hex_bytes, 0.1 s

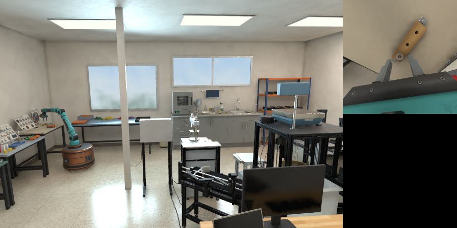R -2780 809 4328, 0 100 -1, -61 0 -80, 46. Base. Camera 897, 0 16 99, 100 1 0

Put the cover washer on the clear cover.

80080080080080080095D800800800
